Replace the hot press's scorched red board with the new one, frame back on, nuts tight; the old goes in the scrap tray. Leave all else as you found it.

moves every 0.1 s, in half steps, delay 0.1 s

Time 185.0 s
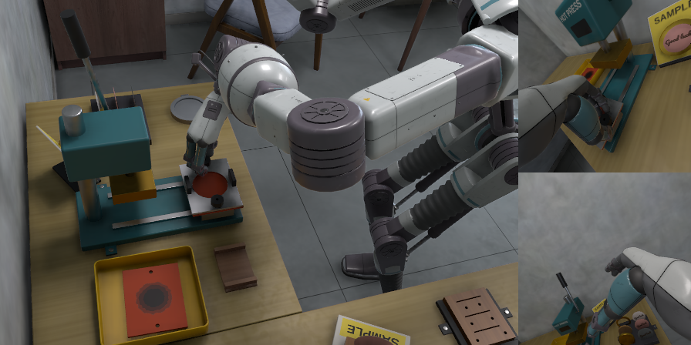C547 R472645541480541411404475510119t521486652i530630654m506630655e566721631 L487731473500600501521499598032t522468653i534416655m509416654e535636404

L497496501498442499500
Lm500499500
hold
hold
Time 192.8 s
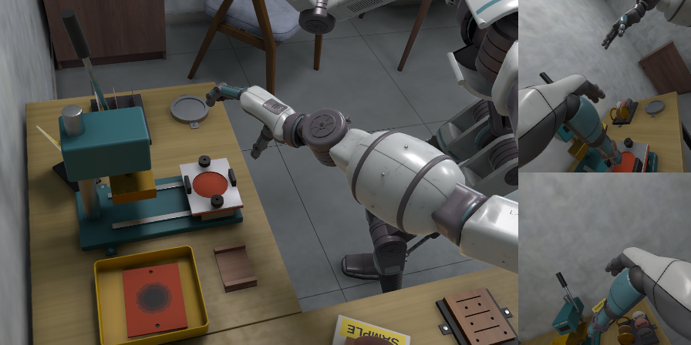C547 R472645541480541411404475510119t521486652i530630654m506630655e565721631 L505695464453582532565557450119t521514652i534370654m509370654e623642350

Re501500498 Le502508501
hold
hold
hold
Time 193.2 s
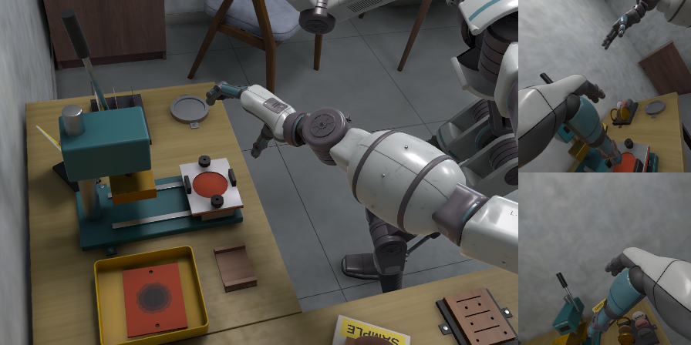C547 R472645541480541411404475510119t521486652i530630654m506630655e565721630 L505695464453582532565557450119t521514652i534370654m509370654e623643350

hold
Le502504501
hold
Re499502497 Le504512500
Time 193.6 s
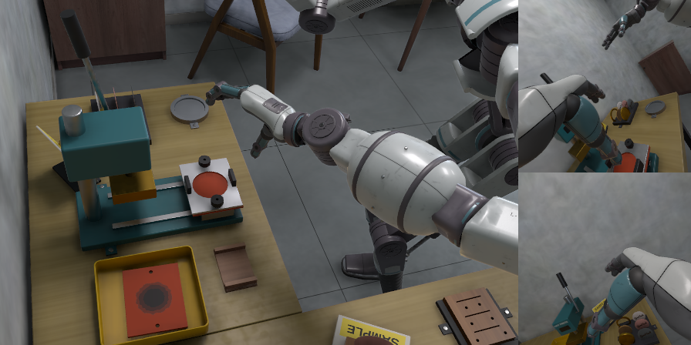C547 R472645541480541411404475510119t521486652i530630654m506630655e565722630 L505695464453582532565557450119t521514652i534370654m509370654e624644350

Re506496502
hold
Le502512504
hold
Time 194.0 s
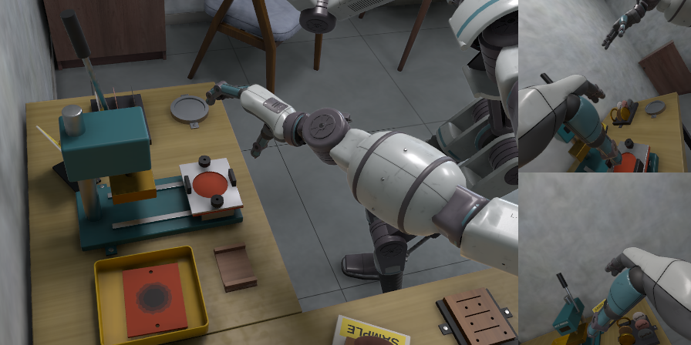C547 R472645541480541411404475510119t521486652i530630654m506630655e566721631 L505695464453582532565557450119t521514652i534370654m509370654e624645350

hold
hold
Le504510500
hold
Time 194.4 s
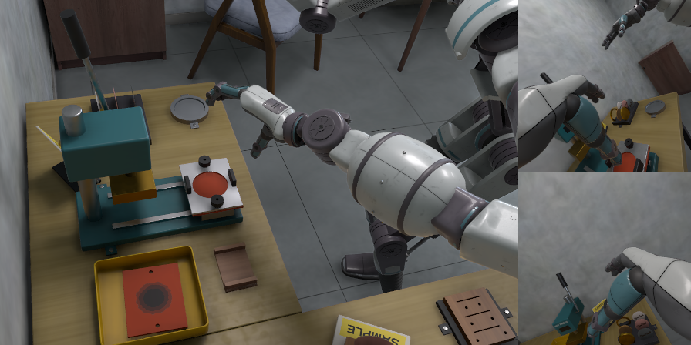C547 R472645541480541411404475510119t521486652i530630654m506630655e566721631 L505695464453582532565557450119t521514652i534370654m509370654e624646350

hold
Le502510501
hold
Le502510501
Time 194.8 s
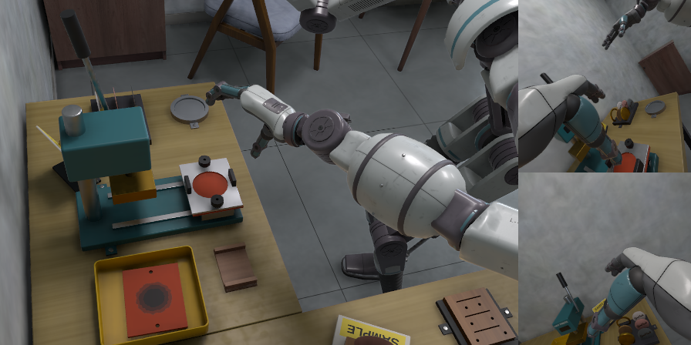C547 R472645541480541411404475510119t521486652i530630654m506630655e566721631 L505695464453582532565557450119t521514652i534370654m509370654e625648351

L499498502
Le502512501
Le504516500
hold
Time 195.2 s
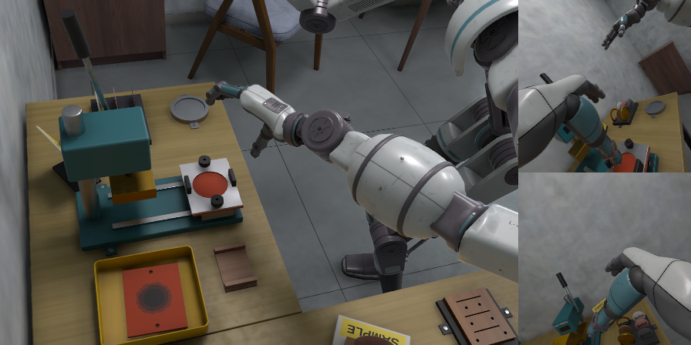C547 R472645541480541411404475510119t521486652i530630654m506630655e566721631 L505695464453582532565557450119t521514652i534370654m509370654e625650351

Le504514500
hold
Le503518502
Le506522502
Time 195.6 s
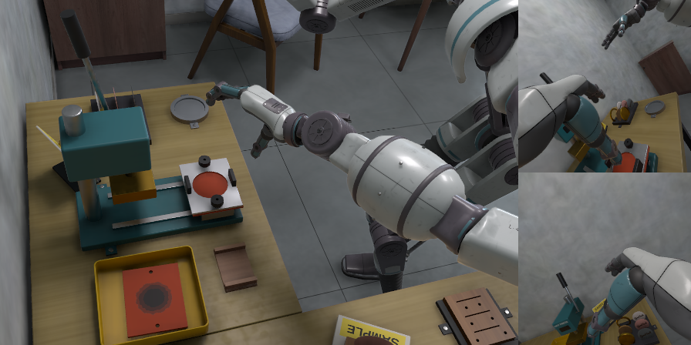C547 R472645541480541411404475510119t521486652i530630654m506630655e566721631 L505695464452582532565557450119t521514652i534370654m509370654e626652351

L502502501e505524503
Le505520503
Le505524503
Le507528504
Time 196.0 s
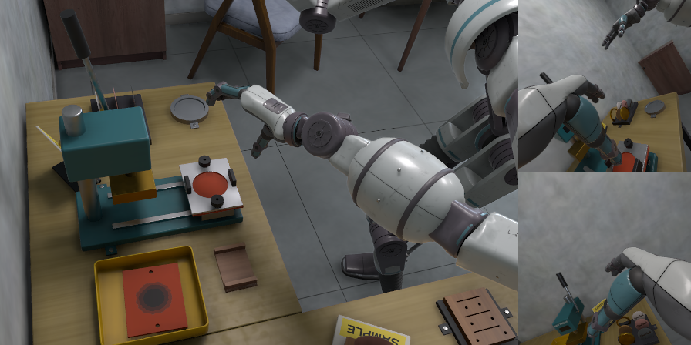C547 R472645541480541411404475510119t521486652i530630654m506630655e566721631 L505695464453582532565557450119t521514652i534370654m509370654e627657351

Le507530504
Le506530506
Le507534507
Le505538510
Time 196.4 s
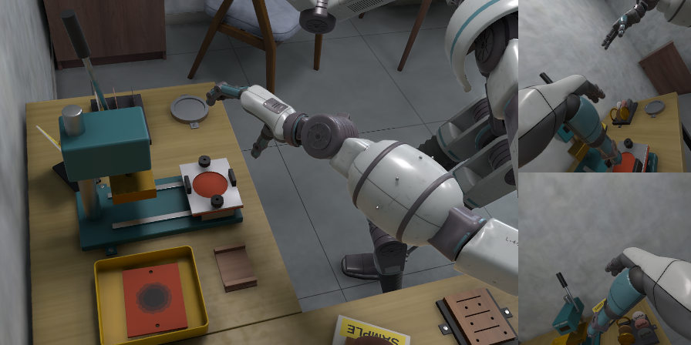C547 R472645541480541411404475510119t521486652i530630654m506630655e566721631 L505695464453582532565557450119t521514652i534370654m509370654e629663352

Le508542510
Le507544512
L500498500499500502500e510544511
L509494496503498507500e526528507
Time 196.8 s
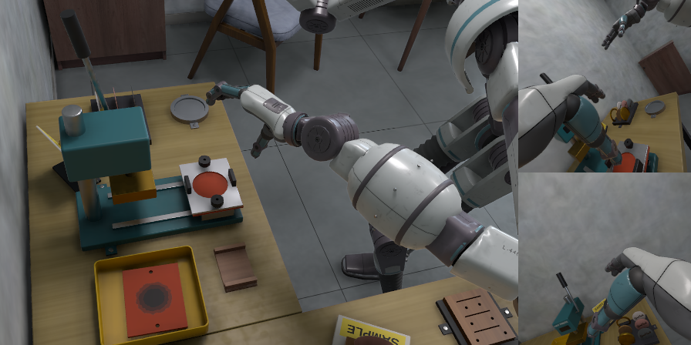C547 R472645541480541411404475510119t521486652i530630654m506630655e566721631 L505695464452582532565557450119t521514652i534370654m509370654e630671354

L519488493509496513500e545526507
L524484492514496516500e561538513
L525484490517494518500e572566525
L530478486520492525500
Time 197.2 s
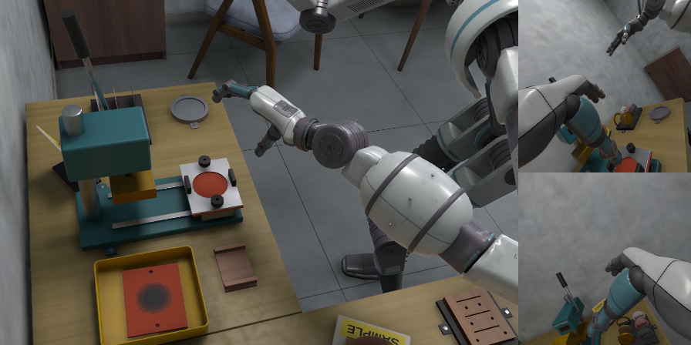C547 R472645542480541411404475510119t521486652i530630654m506630655e566721631 L509691462443574537560567457119t521514652i534370654m509370654e641679357

L534480484520490525500
L531482484517490522500
L521486490512494515500
L510496495506496509500
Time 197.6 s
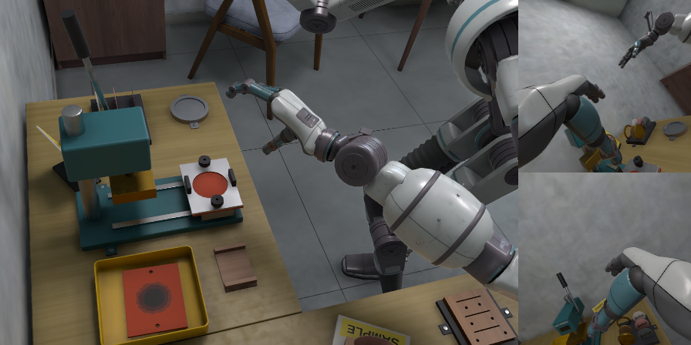C547 R473645541480541411404475510119t521486652i530630654m506630655e566721631 L515687459431560541551580469119t521514652i534370654m509370654e658695366

L501498498
hold
hold
hold
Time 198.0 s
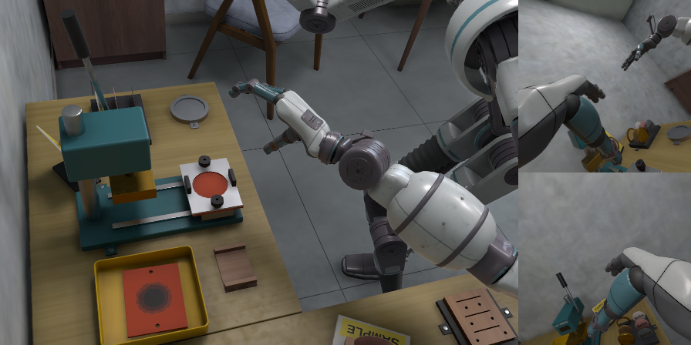C547 R472645541480541411404475510119t521486652i530630654m506630655e566721631 L515687459430559541550581470119t521514652i534370654m509370654e659696367

hold
hold
hold
hold
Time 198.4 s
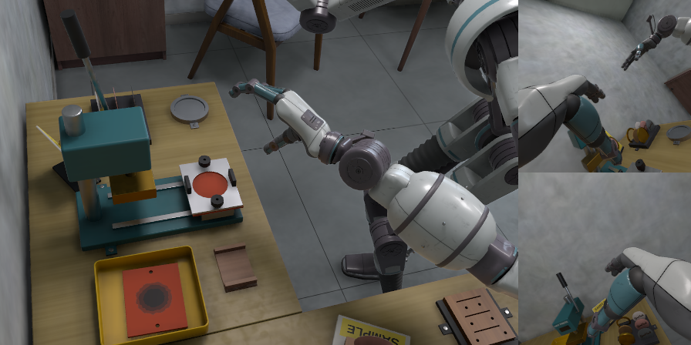C547 R472645541480541411404475510119t521486652i530630654m506630655e566721631 L515687459430559541550581470119t521514652i534370654m509370654e659696367

hold
hold
hold
hold
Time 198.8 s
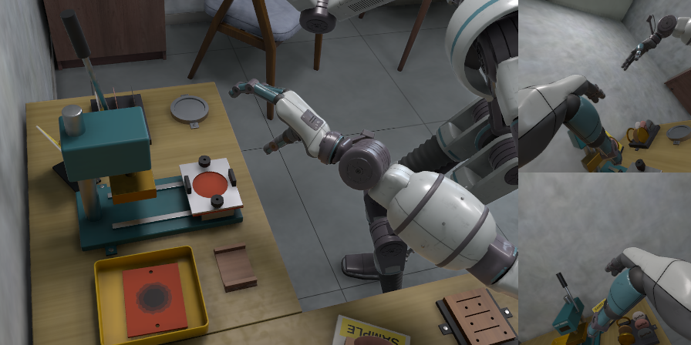C547 R472645541480541411404475510119t521486652i530630654m506630655e566721631 L515687459430559541550581470119t521514652i534370654m509370654e659696367

done
